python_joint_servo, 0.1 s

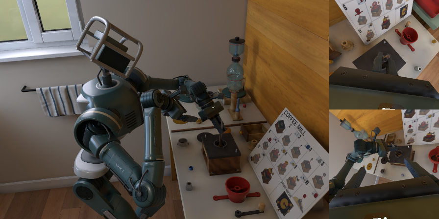R joints 67 40 -23 136 -94 89 53, 362 -78 354, 45 70 -55, 63 -69 -37, 110. L joints 69 34 -62 115 -124 78 36, 507 44 179, 53 -38 -76, -59 -81 0, 11. Torso joints 343. Base. Camera 485 -1078 933, -17 85 -50, 98 17 -6
right.servo_j([1.178, 0.690, -0.405, 2.371, -1.635, 1.553, 0.924])
right.gripper.move(0.110)
left.servo_j([1.200, 0.598, -1.076, 2.003, -2.172, 1.366, 0.629])
left.gripper.move(0.011)
torso.move(0.343)
base.move(0.000, 0.000, 0.000)

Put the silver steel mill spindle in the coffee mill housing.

left.servo_j([1.192, 0.600, -1.080, 2.003, -2.180, 1.358, 0.629])
left.gripper.move(0.000)
